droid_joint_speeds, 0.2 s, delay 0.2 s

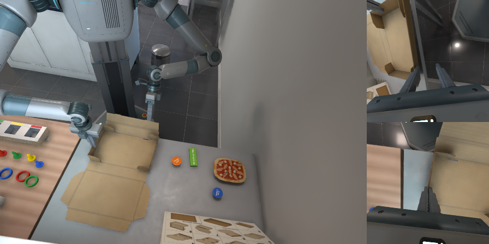R joints 60 38 -96 110 -121 76 -75, 484 -168 847, 0 0 -100, 47 88 0, 2. L joints 37 46 -85 134 17 -77 -28, 417 142 875, 40 -20 -89, -80 40 -45, 53. Torso joints 867. Base. Camera 1060 -5 1757, -52 29 -80, 34 93 12

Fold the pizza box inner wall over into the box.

[-0.01, 0.00, 0.00, -0.03, 0.00, -0.02, -0.02, 1.00, 0.36, -0.36, 0.12, -0.57, 0.95, -0.39, -0.23, 0.58, 0.000, 0.000, 0.000, 0.00]
